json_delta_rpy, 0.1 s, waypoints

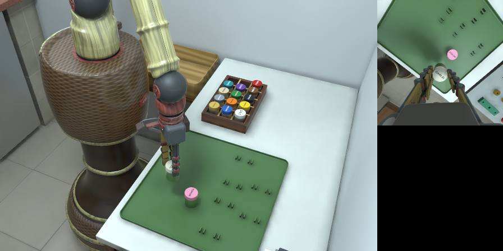R 459 -329 888, 0 -1 -100, 66 -75 1, 39. Camera 763 -1011 1702, -26 70 -66, 94 35 0

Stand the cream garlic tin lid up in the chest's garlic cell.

{"arm": {"position": {"x": 8.6, "y": 54.5, "z": -2.0}, "rotation": {"roll": 0.8, "pitch": 0.0, "yaw": -0.3}, "grip": 0.28}}
